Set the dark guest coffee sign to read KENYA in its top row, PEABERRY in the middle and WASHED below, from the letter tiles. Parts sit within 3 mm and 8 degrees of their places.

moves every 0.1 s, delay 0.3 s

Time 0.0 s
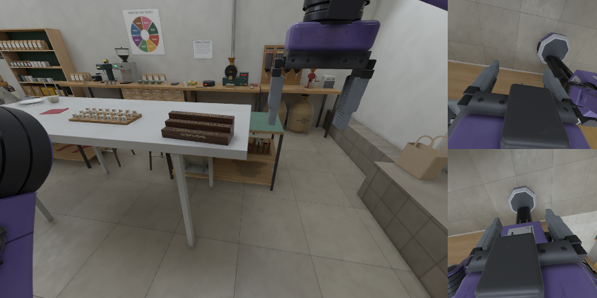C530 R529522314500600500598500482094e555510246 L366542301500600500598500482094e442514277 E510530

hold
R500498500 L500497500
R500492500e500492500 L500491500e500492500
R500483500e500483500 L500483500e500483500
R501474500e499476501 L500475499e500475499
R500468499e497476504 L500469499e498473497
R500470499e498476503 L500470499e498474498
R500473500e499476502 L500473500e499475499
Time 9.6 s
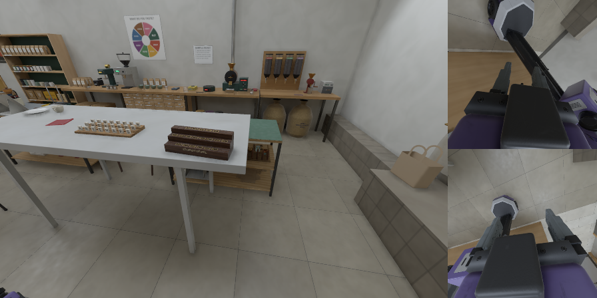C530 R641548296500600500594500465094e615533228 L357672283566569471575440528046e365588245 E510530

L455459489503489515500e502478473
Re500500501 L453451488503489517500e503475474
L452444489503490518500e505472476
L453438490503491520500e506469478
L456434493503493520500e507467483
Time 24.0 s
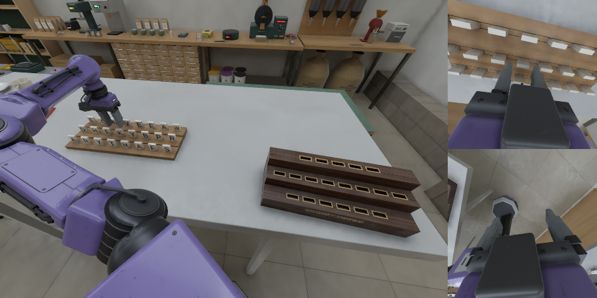C546 R655542205500600500558500418094e594527164 L384604387500600500599500487042e393549304 E545546

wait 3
L500508500
L501516499500501499500
L501521499
L500518500
L500513500
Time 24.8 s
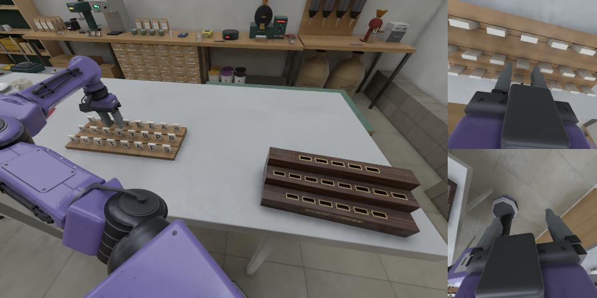C546 R655542205500600500558500418094e594527164 L384606387499600500599501487042e392549303 E545546

L500509500
hold
hold
hold
L500500500500500500472
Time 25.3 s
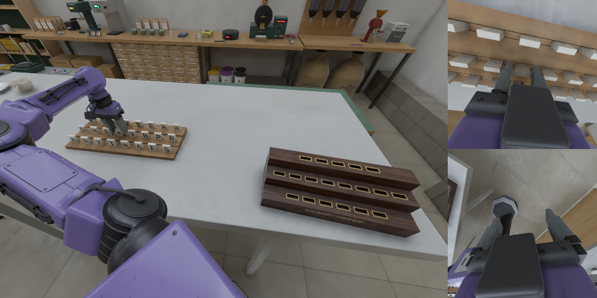C546 R655542205500600500558500418094e594527164 L384612387500600500599500486042e392551303 E545546

hold
hold
hold
L500496500
L500490500
L502478499
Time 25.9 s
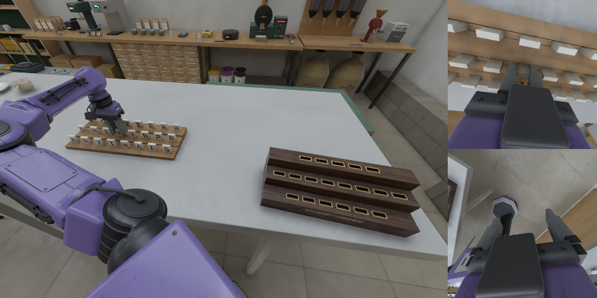C546 R655542205500600500558500418094e594527164 L384613387500600500599500486029e392552303 E545546

L506465498
L517458494e502487495
L531459490
L545469486499501500500
L555482483499501500500
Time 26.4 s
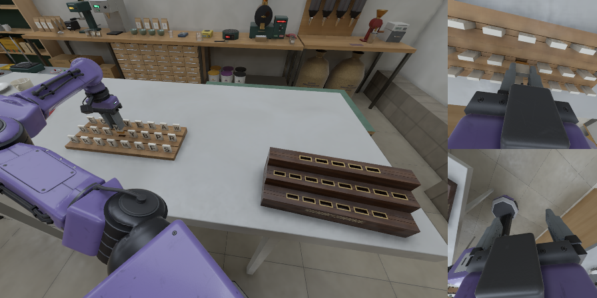C546 R655542205500600500558500418094e594527163 L386604387500600501599500487029e392549303 E545546

L560492482
L562496482
L562497481500501499500
L562497481
L563498481500502499500e505493502
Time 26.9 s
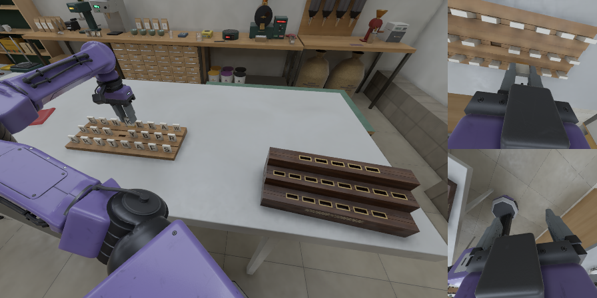C546 R655542205500600500558500418094e594527164 L407593380499600500599501486029e393542298 E545546

L562497481e506494507
L563497481499501499500
L562497481
L560498482499501499500
L555499482e501520528
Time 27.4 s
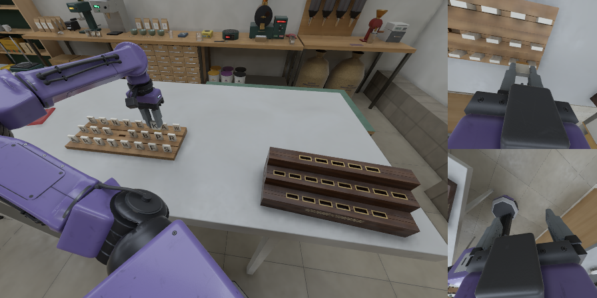C546 R655542205500600500558500418094e594527164 L435591372499600501599501484029e396537297 E545546

L551498484e494555544
L553497485e499578559
L556496485500501500500e519576566
L561496484
L563495483500501500500
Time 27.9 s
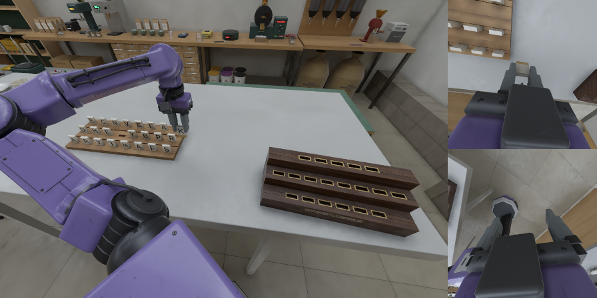C546 R655542205500600500558500418094e594527164 L460590364500600500599500483029e397542308 E545546

Re500499500 L564493482e557538551
Re500499500 L564490481500501500500e558517541
Re500499500 L562485481501501500500e557497533
L559482481501501500500e555484525
L558481481500501499500e552476518
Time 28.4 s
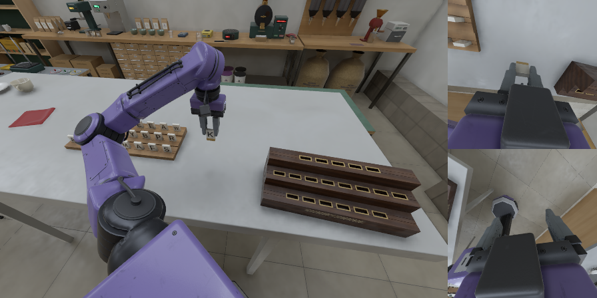C546 R655542205500600500558500418094e594527164 L488588356500600499598500482029e413570335 E545546

L559481481e551473513
L560485482e552474509
L561489481500501499500e551472504
L561494481e551474500
L561498481e550476496
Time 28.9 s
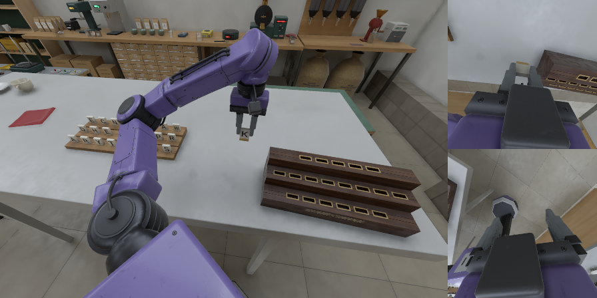C546 R655541205500600500558500418094e594527164 L515580348499600500598501480029e438564347 E545546

L561500482e551480493
L560502483499501498500
L553504485
L544506487
L530508491500501499500
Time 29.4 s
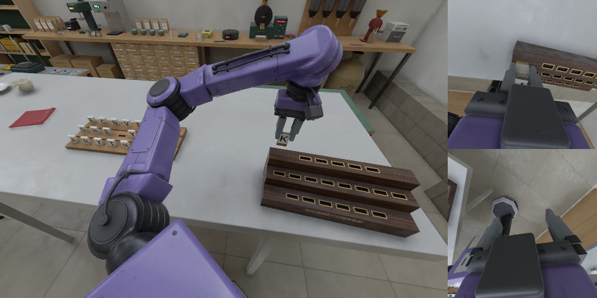C546 R655542205500600500558500418094e594527164 L542578340498600501598502479029e462552346 E545546

L518509495
hold
L502504500
L500501500499500499500
hold
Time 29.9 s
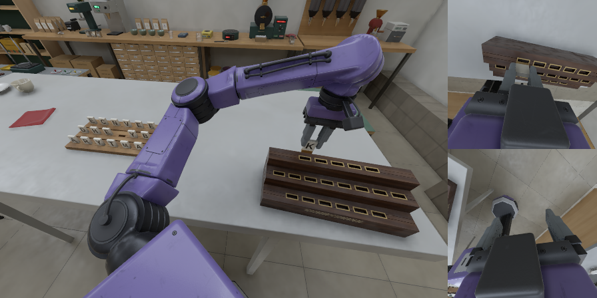C546 R655542205500600500558500418094e594527164 L558581336499600501597501478029e478550343 E545546

hold
hold
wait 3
L500501500e500505501
L500503498
L500505497
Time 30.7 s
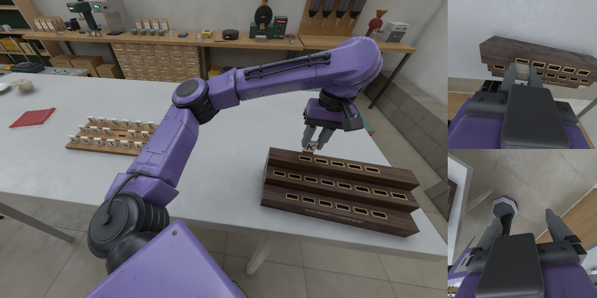C546 R655542205500600500558500418094e594527164 L558581335500600500597500478029e478551343 E545546

L500505497
L500506497
L499506498
L499506499
L500506500
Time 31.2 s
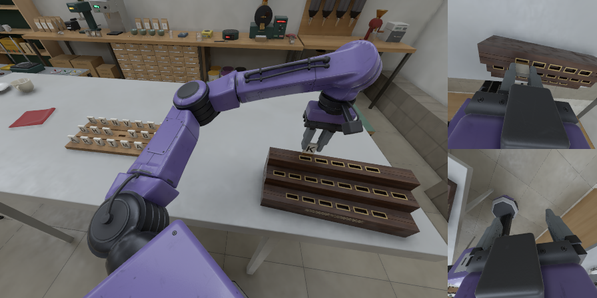C546 R655542205500600500558500418094e594527164 L559583335500600500597500478029e479552343 E545546

L500505500
L500505500
L500505500
L500506500
L500506500
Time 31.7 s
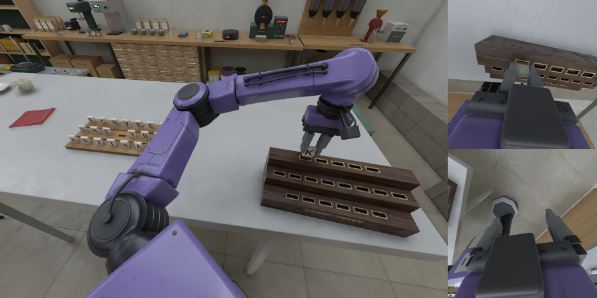C546 R655542205500600500558500418094e594527164 L559585334500600500597500478029e478554344 E545546

L500506500
L500505500
L500504500
hold
hold
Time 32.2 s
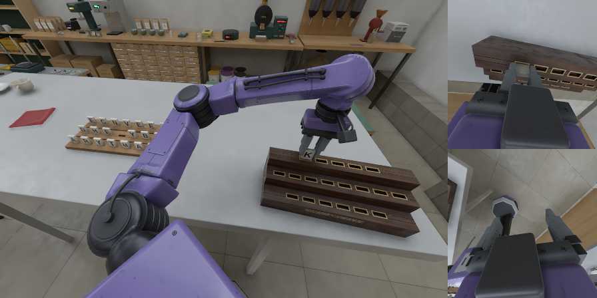C546 R655542205500600500558500418094e594527164 L559588334500600500597500478029e478555344 E545546

hold
L500500500
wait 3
L500500500500500500510
L500501500500500500507
hold
L500501500
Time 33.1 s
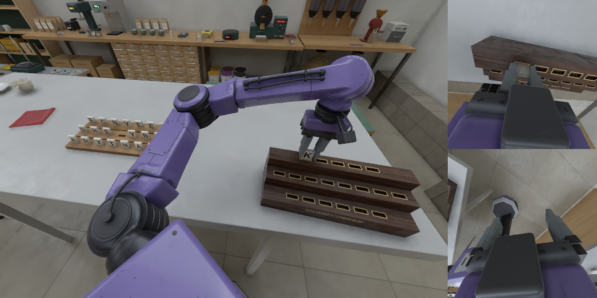C546 R655542205500600500558500418094e594527164 L559588334500600500597500478029e478555344 E545546

L499499500
L499493500
L498485501
L492477502
L483474505500500500506
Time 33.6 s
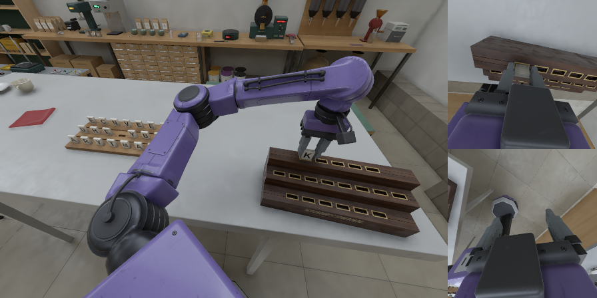C546 R655542205500600500558500418094e594527164 L558589334500600500597500478036e478555344 E545546

L466478510500499500500e470491505
L451486514e456499509
L441495517e445506510
L438503519e441508507
L438511518500499501500e441512503
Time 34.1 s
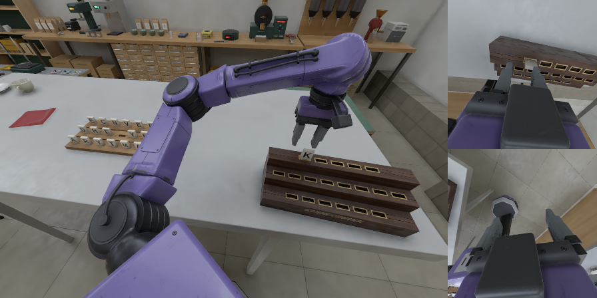C546 R655542205500600500558500418094e594527164 L550579337500600500598500478042e472550344 E545546

L440517517e441519500
L442522516
L442525517500499501500
L442526518
L441524518499499501500
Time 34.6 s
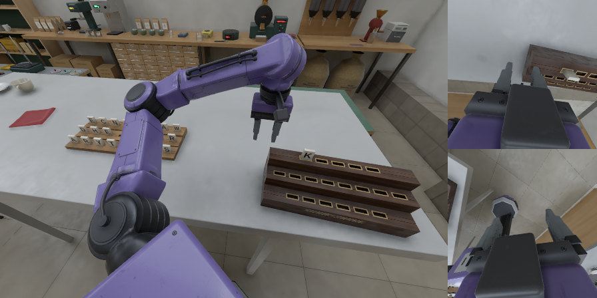C546 R655542205500600500558500418094e594527164 L524582344501600500598499479042e447555347 E545546

L440521517
L439517517500499501500
L439513517500499501500
L438509518
L438507518500499501500
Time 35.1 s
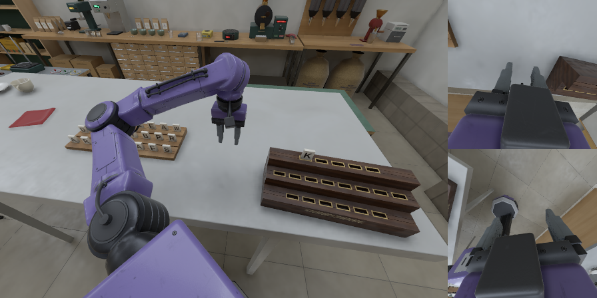C546 R655542205500600500558500418094e594527163 L497593352501600500598499480042e421565340 E545546

L437506519
L437505519500499501500
L437504519
L437504519500499501500e478508468
L437504518e481502469
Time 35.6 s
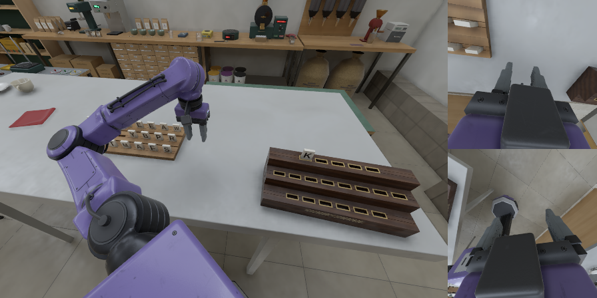C546 R655542205500600500558500418094e594527164 L469597360501600500598499482042e402573325 E545546

L437504518500499501500e482496469
L437503518500499501500e486495473
L436504519e489495477
L436503519e492496482
L437503519500499501500e493495484
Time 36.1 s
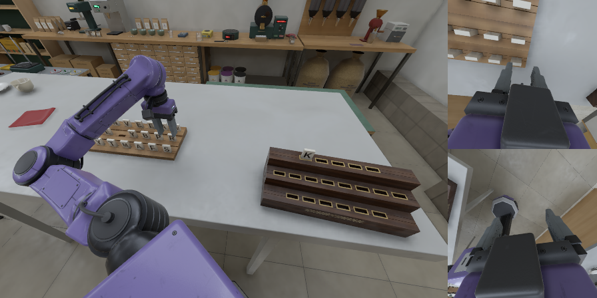C546 R655542205500600500558500418094e594527164 L441598368501600500598499483042e392576310 E545546

L437503519
L437504519e498498495
L437503519501499501500e500500500
L437503518e501499503
L437503518501498501500e503498508
